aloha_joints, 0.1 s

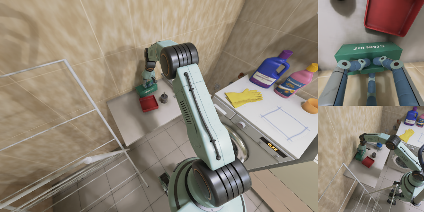R joints 9 47 66 13 56 -80, 639 -63 76, 12 15 -98, 43 88 19, 15, tips 0 -11 142, 12 7 144, -18 13 146. Torso joints 285. Base. Camera 31 173 668, 52 -29 -80, -49 -87 0
[0.159, 0.820, 1.147, 0.225, 0.971, -1.390, 0.11, 0.000, -0.011, 0.142, 0.012, 0.007, 0.144, -0.018, 0.013, 0.146, 0.285, 0.000, 0.000, 0.000]

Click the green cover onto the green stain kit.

[0.158, 0.820, 1.143, 0.227, 0.975, -1.390, 0.00, 0.000, -0.014, 0.145, 0.010, 0.007, 0.144, -0.010, 0.005, 0.144, 0.284, 0.000, 0.000, 0.000]
